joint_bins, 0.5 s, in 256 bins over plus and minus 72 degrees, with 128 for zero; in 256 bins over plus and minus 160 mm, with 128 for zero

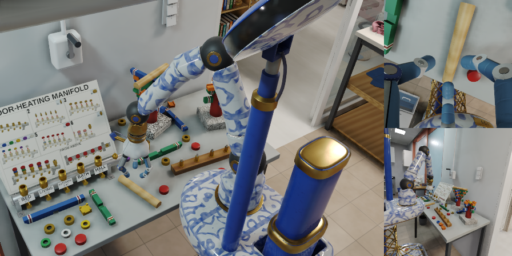R joints -6 22 29 126 -14 35 141, 364 206 858, -1 5 -100, -9 -99 -5, 40, tips 0 -28 147, 24 14 147, -24 14 146. Torso joints 489. Base. Camera -528 791 1964, 56 -52 -64, -62 -78 9

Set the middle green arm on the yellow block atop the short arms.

86 148 113 109 120 129 157 73 128 128 128 128 128 128 128 128 128 128 128 128 128
